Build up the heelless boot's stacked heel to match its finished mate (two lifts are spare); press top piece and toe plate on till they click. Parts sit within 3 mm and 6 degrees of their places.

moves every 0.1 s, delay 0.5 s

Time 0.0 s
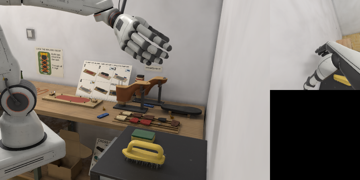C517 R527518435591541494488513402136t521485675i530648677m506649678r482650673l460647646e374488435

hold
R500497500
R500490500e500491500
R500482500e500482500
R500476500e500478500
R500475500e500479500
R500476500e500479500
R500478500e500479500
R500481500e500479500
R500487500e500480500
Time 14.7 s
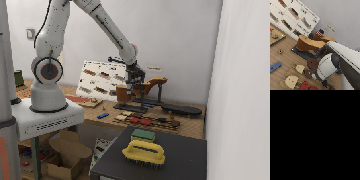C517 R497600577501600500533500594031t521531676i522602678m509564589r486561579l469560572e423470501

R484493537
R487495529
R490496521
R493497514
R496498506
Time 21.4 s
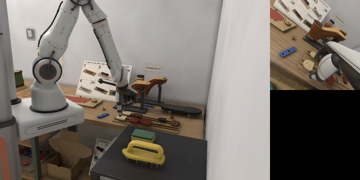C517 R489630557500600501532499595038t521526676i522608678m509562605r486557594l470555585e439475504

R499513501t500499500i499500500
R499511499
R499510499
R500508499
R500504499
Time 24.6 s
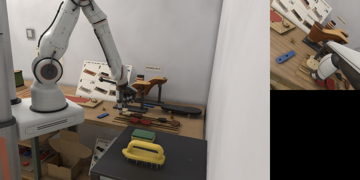C517 R489626568500600499532500595029t522532676i522601678m509563589r486560580l469559573e434474507

R495462537
R494469541
R492477543501500501500
R490485540
R490491534
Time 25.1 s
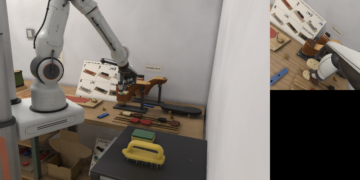C517 R488603587500600500532500595029t522532676i522601678m509564589r486561579l469559572e422470504

R492495525
R495497516
R497499506
hold
hold
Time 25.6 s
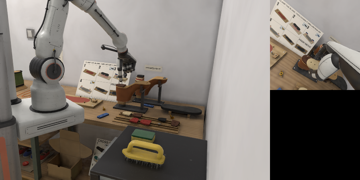C517 R484590609499600500531500595029t522532676i522601678m509564589r486561579l469559572e422471510

hold
R500499499
R500500499
R500504499501500501500
R500509498
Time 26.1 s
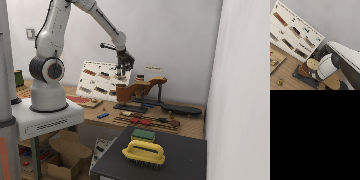C517 R482589615499600501531500595029t522532676i522601678m509564589r486561579l469559572e423472512

R500510498
R500508498
R500507499500500500500
R500506499
R500503499
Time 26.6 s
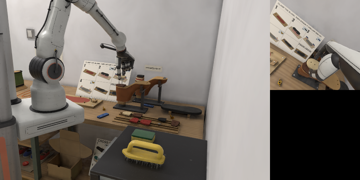C517 R482591615498600501532499595029t522532676i522601678m509564589r486561579l469559572e424472513

hold
hold
R499503498
R498508498
R499512499
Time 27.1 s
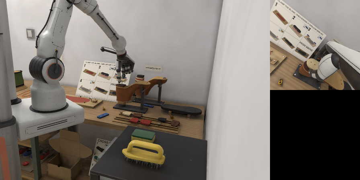C517 R482595615498600501532500595029t522532676i522601678m509564589r486561579l469559572e425473514

R499513499
R499510499
R499506499t501507499i501493499
Rt500502500i500498500
R500500498t500499500i500501500
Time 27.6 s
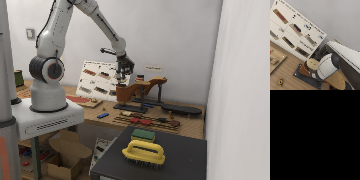C517 R482598615498600501532499595029t522532676i521601678m509564589r486561579l469559572e426474516

Rt500499500i500501500
Rt500498500i500502500
Rt500498500i500502500
Rt500497500i500503500
Ri500502500
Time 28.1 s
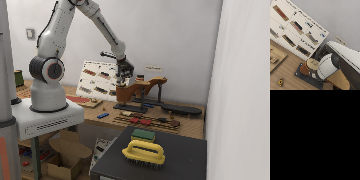C517 R482602615498600501532499595030t521532676i521601678m509564589r486561579l469559572e427475517

Rt500498500m500498507r500498506l501497504
Ri500501500m500499508r500498505l500498504
Rt500499500m500499508r500497510l501497508
R499499499m500500509l500499505
Rm500500508r500500505
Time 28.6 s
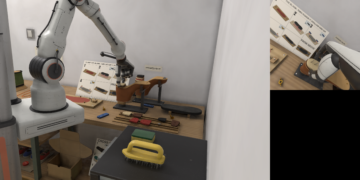C517 R482602615498600501532499595035t521528676i521605678m509564589r486561579l469559572e427475517

Rm500500507r500500503l501500502
R500499499r500500503l501499503
R500498499l501500502
R501493497r500499502l500500502
R502487494t500497500i500503500l500500502
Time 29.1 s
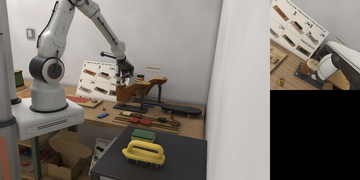C517 R482602615498600501532500595036t521527676i521606678m509562601r486557590l469556580e427475517

R506483485r500500501
R510483476
R514486465
R514492456
R512500450
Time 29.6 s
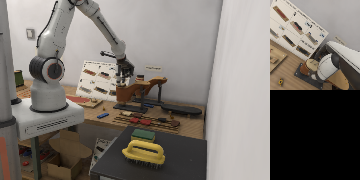C517 R482600614498600501532499595037t521527676i521607678m509562605r486557594l469556584e426474516

R510508449
R509516450499501500500
R511521453
R515525456498502500500
R519528459498503500500
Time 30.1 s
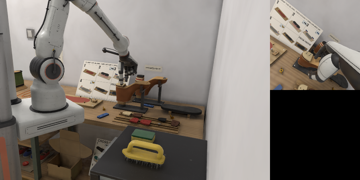C517 R489594595499600502532498595040t521524676i521609678m509562605r486557594l469555585e422470504

R521530461498503500500
R522531464499503499500
R521533467499502499500
R519534470498502499500
R516530476499502499500
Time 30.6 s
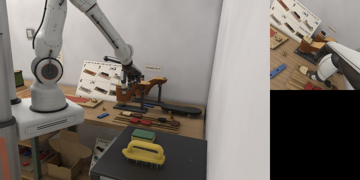C517 R495606570499600502535499594040t521524676i521609678m509562605r486557594l469555585e425470500

R512526482499502499500
R507520489
R503514494
R501506497
hold
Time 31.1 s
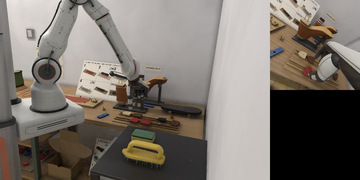C517 R506623553499600501538500592040t521524676i521609678m509562605r486557594l469555585e441476501

R499499500500500499500
R499499500
hold
R499500500
R497504502
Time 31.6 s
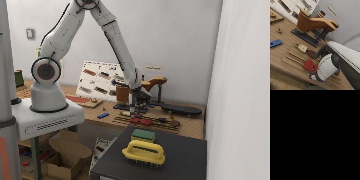C517 R508630550499600500539500592040t521524676i521609678m509562605r486557594l469555585e447479502

R496508504
R497512504
R498514502
R499512500
R499509499
R499504498
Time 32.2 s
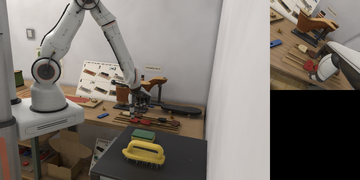C517 R507631551500600500539500592040t521524676i521609678m509562605r486557594l469555585e448479503

R498500496
R498499494
R498499495
R499500499
R500500503
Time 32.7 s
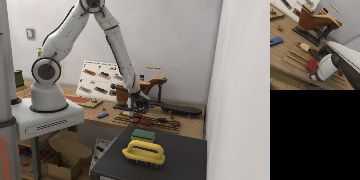C517 R507637552500600500539500592040t521524676i521609678m509562605r486557594l469555585e452482504

R500502503
R500504501
R500505500
R500505500
hold
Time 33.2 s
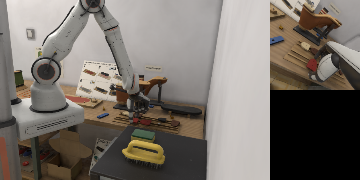C517 R506638550500600500539500592040t521524676i521609678m509562605r486557594l469555585e453482504

R499500499
hold
Rt500506500i500495500
hold
Ri500495500
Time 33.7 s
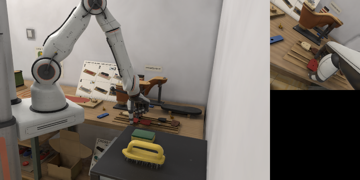C517 R507640551500600500539500592040t521524676i521609678m509562605r486557594l469555585e455484505

Rt500499500i500495500
Rt500502500i500497500m500500499r500500499l501500499
Rt501507499i501494499m500500496r500500496l501501497
Rt501512498i501492498m500499495l501501496
Rm500500495r500500496l501501496
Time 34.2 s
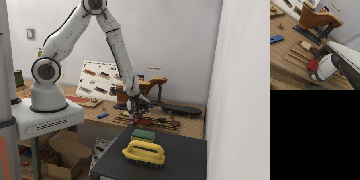C517 R507640551500600500539500592035t521528676i521606678m509562605r486557594l469555585e455484505

Ri501490499m500500495r500500496l501501496
Ri501490499m500500496r500500496
Rt500509499m500500496r500501496l500501497
Rm500500496r500501496l500501497
hold
R499496501m500500496r499501496l500501497
